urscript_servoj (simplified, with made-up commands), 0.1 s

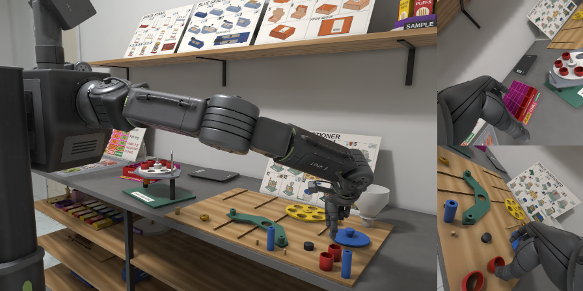R joints 114 99 -135 63 137 -55 -76, 346 -650 88, 0 2 -100, 93 36 1, 36, tips 13 6 104, 12 73 105, 6 36 62, -8 33 56, -18 33 50. L joints 120 75 -103 108 95 -66 10, 503 320 331, 0 0 -100, -92 39 0, 54, tips 13 6 104, 12 -85 105, 5 -36 62, -8 -34 55, -18 -32 50. Torso joints 753. Base. Camera -448 -795 420, 85 50 -16, 51 -86 1
right: servoj([1.9904, 1.7268, -2.3588, 1.0959, 2.3828, -0.9568, -1.3321])
right: rq_move(140)
right: set_thumb([0.013, 0.006, 0.104])
right: set_index([0.012, 0.073, 0.105])
right: set_middle([0.006, 0.036, 0.062])
right: set_ring([-0.008, 0.033, 0.056])
right: set_little([-0.018, 0.033, 0.050])
left: servoj([2.0875, 1.3172, -1.7987, 1.8829, 1.6641, -1.1550, 0.1804])
left: rq_move(83)
left: set_thumb([0.013, 0.006, 0.104])
left: set_index([0.012, -0.085, 0.105])
left: set_middle([0.005, -0.036, 0.062])
left: set_ring([-0.008, -0.034, 0.055])
left: set_little([-0.018, -0.032, 0.050])
set_torso([0.753])
set_base([0.000, 0.000, 0.0000])

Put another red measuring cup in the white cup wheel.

right: servoj([1.9708, 1.6114, -2.5880, 0.9646, 2.7063, -0.9001, -1.5499])
left: servoj([2.0879, 1.3189, -1.7986, 1.8843, 1.6643, -1.1553, 0.1802])
left: set_middle([0.005, -0.036, 0.061])
left: set_little([-0.018, -0.033, 0.050])
set_base([0.000, 0.000, 0.0002])
